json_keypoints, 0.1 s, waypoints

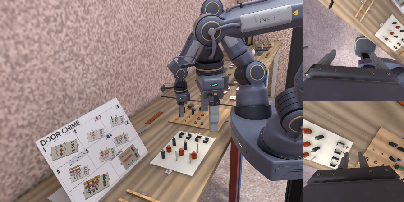R 379 -260 102, 0 1 -100, 1 -100 -1, 30. L 350 303 359, 0 0 -100, 0 -100 0, 110. Base. Camera 464 883 651, 5 -92 -38, -100 -2 -9
{"right": {"points": [379.7, -260.9, 222.5, 379.0, -235.0, 102.7, 379.4, -285.1, 102.3]}, "left": {"points": [349.9, 303.1, 478.6, 349.8, 238.0, 358.7, 349.7, 368.0, 358.6]}, "base": [0.0, 0.0, 0.000]}

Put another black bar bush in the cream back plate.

{"right": {"points": [377.8, -340.8, 222.3, 377.7, -315.7, 102.3, 377.7, -365.8, 102.3]}, "left": {"points": [349.6, 303.0, 478.2, 349.6, 238.1, 358.2, 349.6, 368.1, 358.2]}, "base": [-0.1, 0.2, 0.001]}
